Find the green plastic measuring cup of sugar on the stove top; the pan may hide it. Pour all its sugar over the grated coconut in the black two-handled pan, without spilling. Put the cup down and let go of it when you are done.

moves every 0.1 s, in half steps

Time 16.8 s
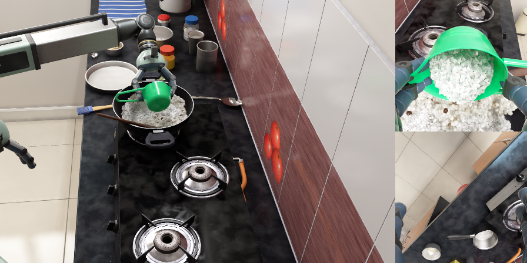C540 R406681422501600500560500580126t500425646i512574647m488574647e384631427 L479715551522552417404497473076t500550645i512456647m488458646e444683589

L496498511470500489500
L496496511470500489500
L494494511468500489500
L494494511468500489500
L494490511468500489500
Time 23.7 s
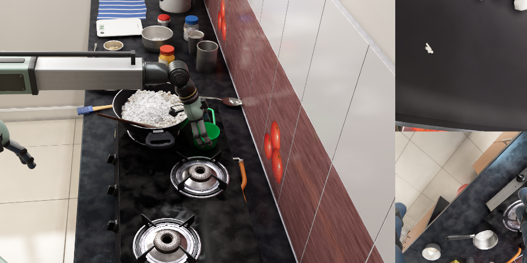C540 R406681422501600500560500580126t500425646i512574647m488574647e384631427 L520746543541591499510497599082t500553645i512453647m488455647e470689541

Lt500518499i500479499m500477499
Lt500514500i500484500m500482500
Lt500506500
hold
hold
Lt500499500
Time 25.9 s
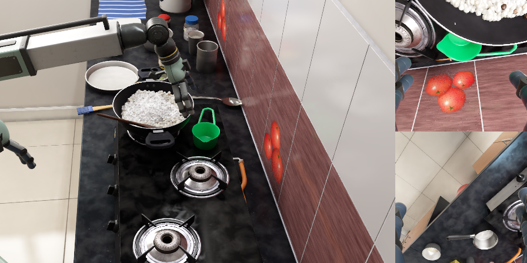C540 R406681422501600500560500580126t500425646i512574647m488574647e384631427 L505712544541591499509497600115t500566645i512435647m488434647e456661541

L490474499
hold
hold
hold
hold
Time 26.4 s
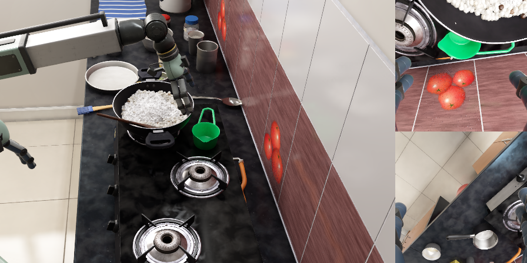C540 R406681422501600500560500580126t500425646i512574647m488574647e384631427 L504710544541591499509497600115t500566645i512435647m488434647e455658541

hold
hold
hold
hold
hold
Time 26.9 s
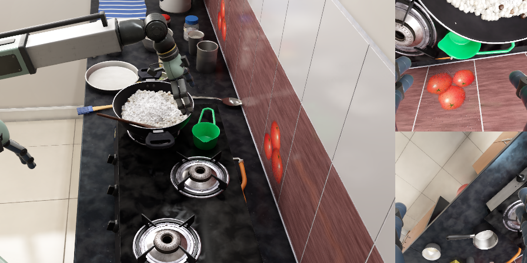C540 R406681422501600500560500580126t500425646i512574647m488574647e384631427 L504710544541591499509497600115t500566645i512435647m488434647e455658541

done
